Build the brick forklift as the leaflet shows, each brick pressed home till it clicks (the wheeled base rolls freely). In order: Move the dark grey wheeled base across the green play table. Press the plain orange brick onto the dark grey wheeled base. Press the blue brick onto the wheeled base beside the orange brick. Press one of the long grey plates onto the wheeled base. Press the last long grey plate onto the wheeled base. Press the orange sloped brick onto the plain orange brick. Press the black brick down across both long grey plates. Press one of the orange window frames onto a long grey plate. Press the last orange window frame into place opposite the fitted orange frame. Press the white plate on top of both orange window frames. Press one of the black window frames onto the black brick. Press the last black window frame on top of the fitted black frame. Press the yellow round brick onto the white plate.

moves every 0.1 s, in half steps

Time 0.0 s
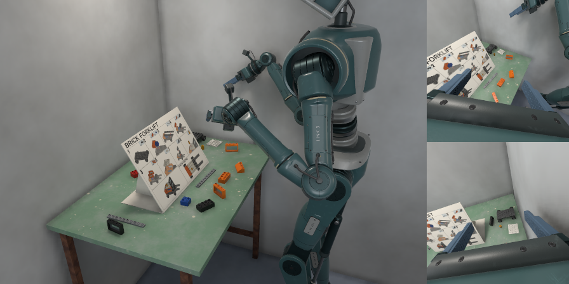C526 R513622658421556524536512593110e594641603 L505620536487549586598520504110e564629447

hold
R493472496506496505500e482494497
R480430489512490511500e462484498
R475400484517488516500e450478506
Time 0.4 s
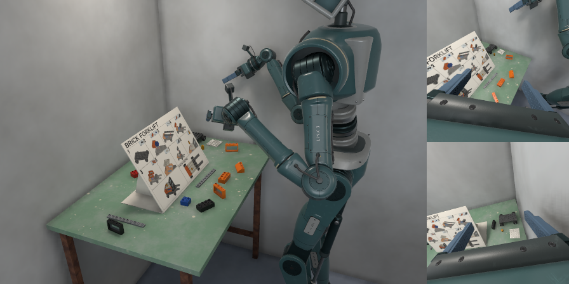C526 R511613657417551523531508595110e590640603 L505620537487549586598520504110e564629447

R477392479520486517500
R483396478521486517500
R486396475522486519500
R490398474522486519500
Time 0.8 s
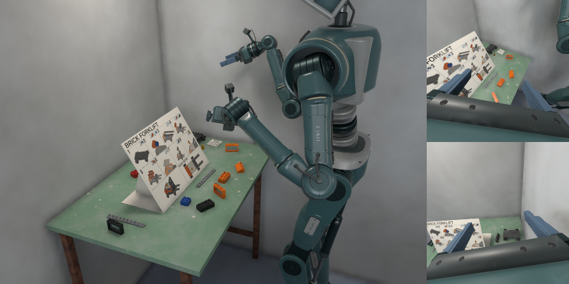C526 R507591652409536521521496598110e582635607 L505620537487549586598520504110e564629447

R494400471521486517500e469476530
R499402469523488516500e472474531
R503404466523488516500e470474527
R506408463523488516500e470472525
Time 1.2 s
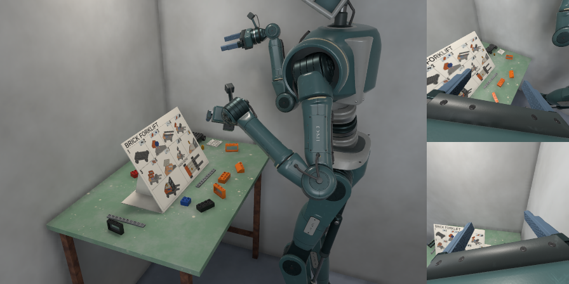C526 R507570645404522518514482597110e575630613 L505620537487549586598520504110e564629447

R510412462523488516500e472470525
R514414461523488516500e473470522
R517418458525488516500e473468522
R514440469518492511500e480474516
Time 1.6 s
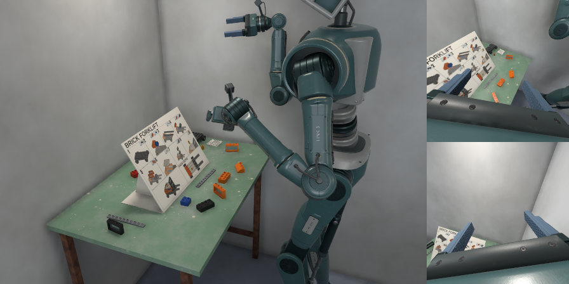C526 R510553637401509512509466594110e569623618 L505620536487549586598520504110e564629447

R506472486
R501494498502500501500
hold
R500500500500500500500
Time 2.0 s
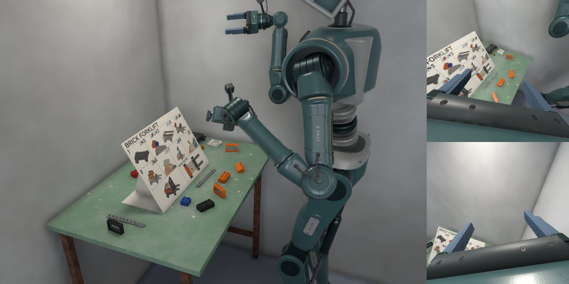C526 R511551636401508512509464593110e568622619 L505620536487549586598520504110e564629447

R500500500 B501502504
B504507513
B507513526
B511520540
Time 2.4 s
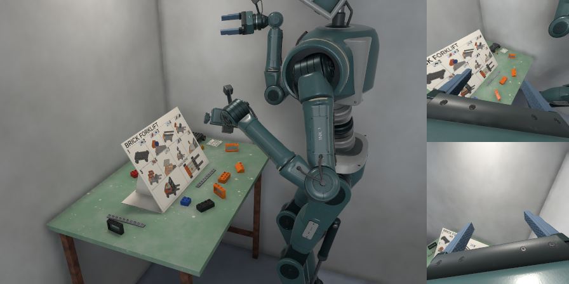C526 R503551629401508507504465593110e563622616 L502620529482549585598520509110e565629444

B514526551
B516531560
B517535567
B518537571
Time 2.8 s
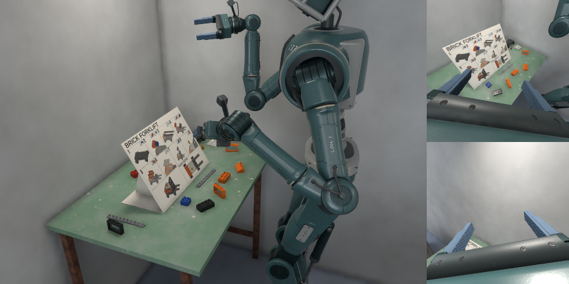C526 R477551600401508489487465593110e540622599 L494620502468549581595520526110e570629430

B518537572
B518536570
B517534566
B515530559
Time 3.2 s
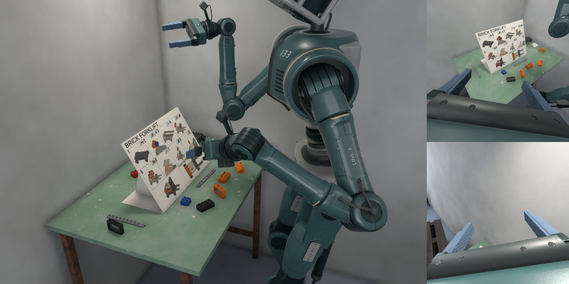C526 R454551563405508470469464588110e516622574 L491620470452549573587520544110e580629415

B513525550
B510519538
B507513525
B503506512
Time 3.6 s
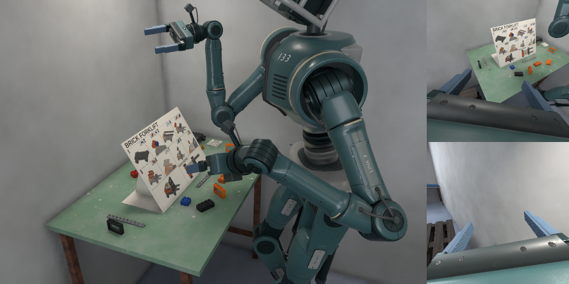C526 R446551542409508460460464585110e505622558 L492620454445549568583519553110e587629408

hold
hold
hold
hold
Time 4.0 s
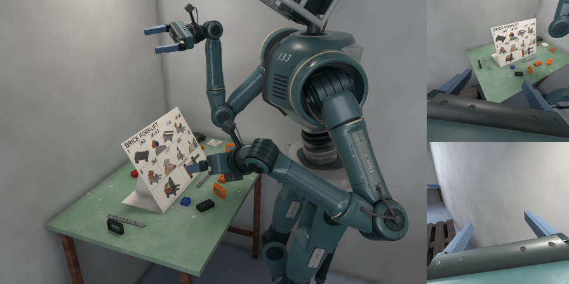C526 R446551543409508460460464585110e504622557 L492620455445549567583520553110e588629407

hold
hold
hold
R500504500 L500504500
R500514500e500514500 L500514500e500514500
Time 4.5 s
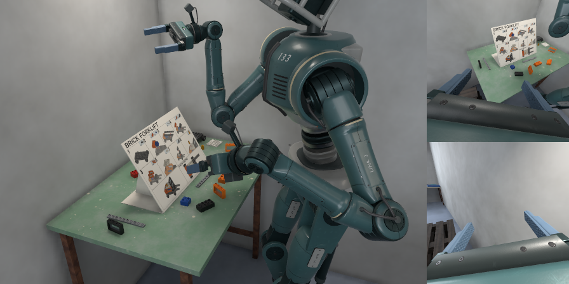C526 R446552543409508460460464584110e504622557 L492620454445549567583520553110e588629407

R500528500e498528501 L500528500e500530500
R500540500e498540501 L500540500e499542498
R500546500e502546499 L500546500e502544501
R500552500e508552500 L500554500e506544505
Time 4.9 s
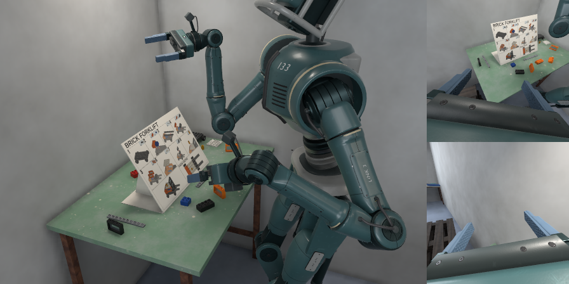C526 R446560543409508460460464584110e505630557 L492628454445549567582520553110e588636408

R500548500e506548498 L500550500e503544503
R500548500e504546499 L500546500e502544501
R500544500e502544499 L500544500e500544500
R500542500e498542501 L500542500e500542500
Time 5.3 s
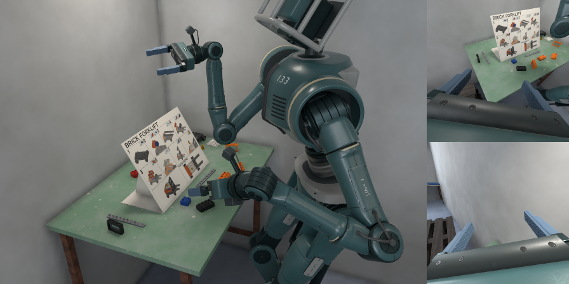C526 R446570543409508460460464584110e506640557 L492638454445549567582520553110e589646408

R500540500e498540501 L500540500e499542498
R500542500e500542500 L500542500e500542500
R500540500e498540501 L500540500e499542498
R500542500e500542500 L501542502e500542500
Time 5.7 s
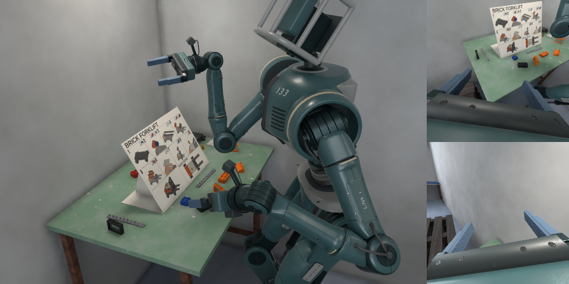C526 R446578543409508460460464584110e506649557 L492647454445549567582520553110e589654408

R500542500e500542500 L500542500e500542500
R500542500e500542500 L500540500e500542500
R500540500e498540501 L500540500e499542498
R500542500e498542501 L500542500e500542500
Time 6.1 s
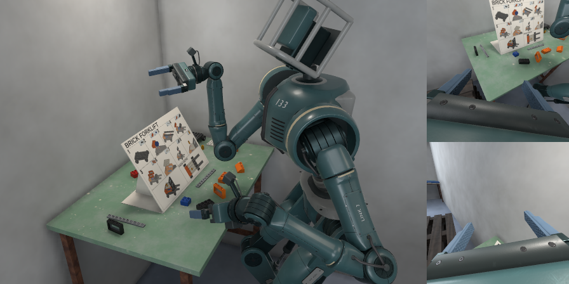C526 R446587543409508460460464584110e506657557 L492656454445549567582520553110e589663408

R500542500e498542501 L500542500e500542500
R500536500e494536500 L500536500e497542497
R500526500e487526499 L500526500e494538493
Re492514500 Le494522495
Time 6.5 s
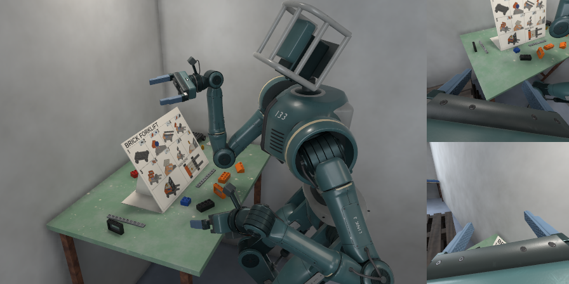C526 R446595543409508460460464584110e505665557 L492663454445549567583519553110e588672407

R500504500 L500504500
R500500500 L500500500
hold
hold
hold
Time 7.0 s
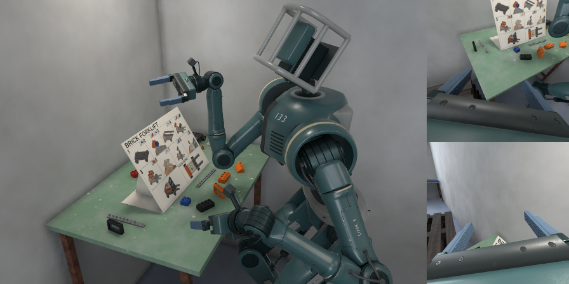C526 R446595543409508460460464584110e504665557 L492663454445549567583520553110e588673407

R499500502501502502500
R495496510504506505500
R491488519509510510500
R487482529513514517500
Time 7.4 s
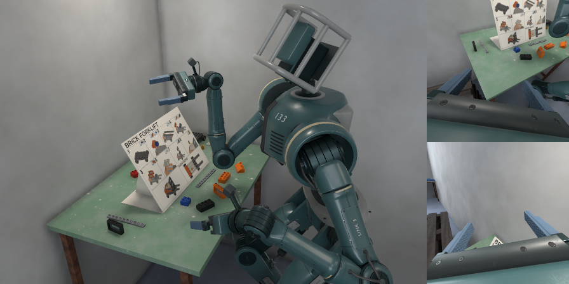C526 R445594545407506464465461585110e504665559 L492664454445549567583520553110e588673407

R485476535517520522500
R486470544522524527500
R488460551530528531500
R491454557535534536500e506506534
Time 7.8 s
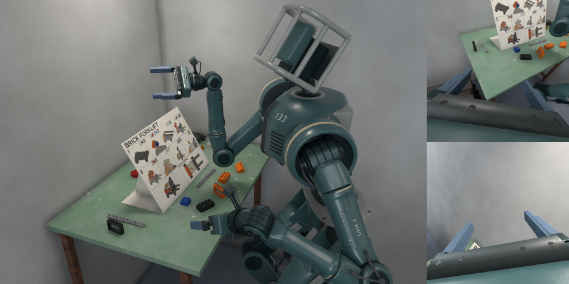C526 R442587554402492479487442581110e505666565 L492664454445549567583520553110e588673407

R498446559543540540500e508508535
R508438558550544544500e510508543
R520430555557548546500e511506551
R532426545566550548500e512504555
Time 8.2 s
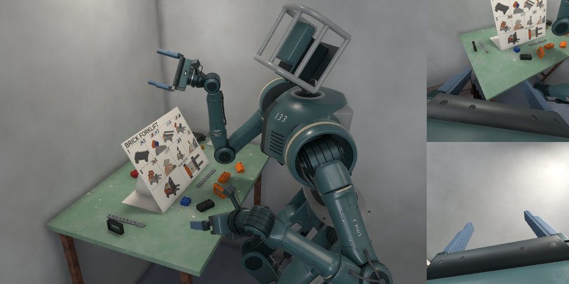C526 R444575565406465502530421553110e506668574 L492664454445549567583520553110e588673407

R546422530573554550500
R557422511580558552500
R569428486586562554500
R576440459591562557500e524496560
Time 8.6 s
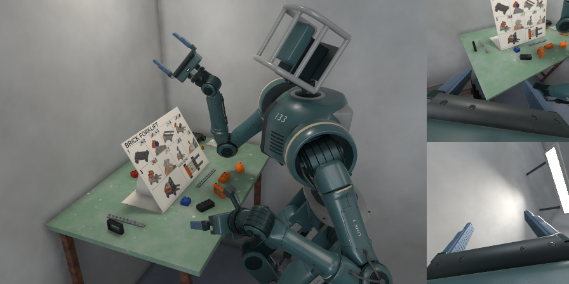C526 R455559568428431507568428485110e510667587 L492664454445549567583520553110e588673407

R579456434598564557500e525494559
R578480409600564558500
R574508387605562559500
R563544372608560563500
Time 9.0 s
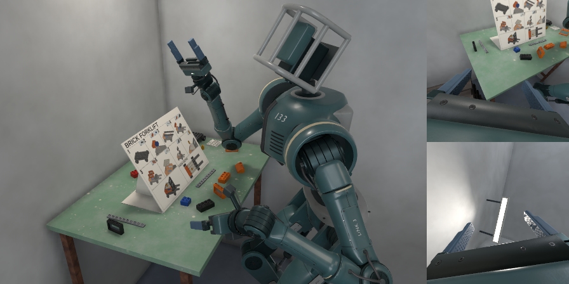C526 R471554550459413473563495422110e515665601 L492664454445549567583520553110e588673407

R550578369610556564500
R534612374610550564500
R524642389612544563500
R509668410613536561500e531468558
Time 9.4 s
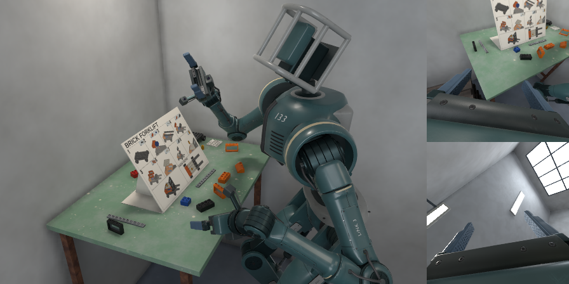C526 R479576524475441423516576437110e522660613 L492664454445549567583520553110e588673407

R499688438613528559500e531468551
R489698468610520556500e530466547
R484700503608514550500e530462546
R482694532606508544500e527462542
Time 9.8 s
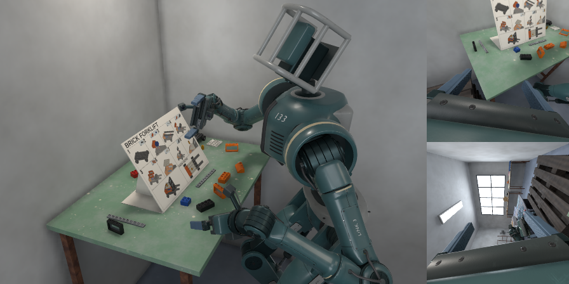C526 R477617517472503404473596511110e529653623 L492664454445549567583520553110e588673407

R482682559602502537500e526462538
R483664580596498529500e524464533
R488642595588496523500e523466529
R492620602582494518500e520468525
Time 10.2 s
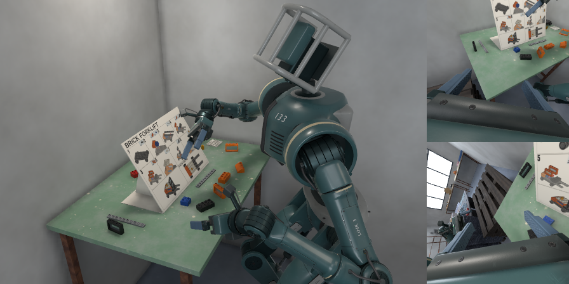C526 R474651533466557426454559566110e535646631 L492664454445549567583520553110e588673407

R496600603575492514500e516468520
R498578601565494508500e515474516
R501560591556494505500e512476513
R502544579547494503500e509482510
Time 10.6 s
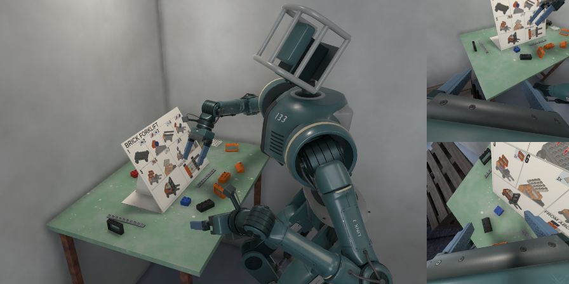C526 R474669554464583458447519583110e538640635 L492664454445549567583520553110e588673407

R504530563538496502500e509486510
R504522549527498499500e506490505
R503512530516498499500e503494503
R500506515
